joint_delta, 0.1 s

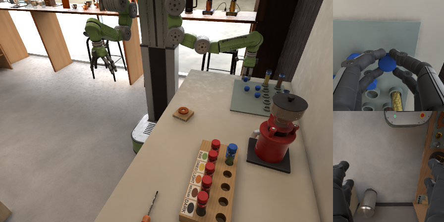R joints -1 -63 96 85 105 165 16, 338 -190 178, 0 0 -100, 0 100 0, 126, tips 18 -74 147, 18 74 147, -18 74 147, -18 -74 147. L joints 104 1 56 46 46 -129 -56, -29 654 65, 0 0 -100, -100 -2 0, 4, tips 18 8 148, 18 -12 147, -18 -16 147, -18 16 147. Torso joints 728. Base. Camera 1266 594 711, -74 -30 -61, -35 94 -3

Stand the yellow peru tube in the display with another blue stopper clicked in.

R499500500500499500501500 L499575523432536446537496t500491494i500517492m500517493r500484494 B500500500
